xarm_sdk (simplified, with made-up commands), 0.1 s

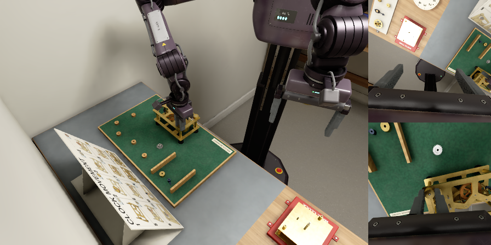R 393 -305 116, 0 0 -100, -54 -84 0, 20. L 540 62 407, 0 0 -100, 0 -100 0, 110. Base. Camera 999 -27 811, -64 -28 -71, -38 92 -2
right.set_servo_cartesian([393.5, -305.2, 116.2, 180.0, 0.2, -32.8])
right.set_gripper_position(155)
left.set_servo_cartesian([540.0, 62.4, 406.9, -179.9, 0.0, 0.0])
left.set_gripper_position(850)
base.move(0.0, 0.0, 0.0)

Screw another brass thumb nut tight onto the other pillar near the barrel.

right.set_servo_cartesian([393.5, -306.1, 116.4, 180.1, 0.0, -32.8])
right.set_gripper_position(274)
left.set_servo_cartesian([540.0, 62.1, 406.9, -179.9, 0.1, 0.0])
base.move(0.1, 0.0, 0.0)
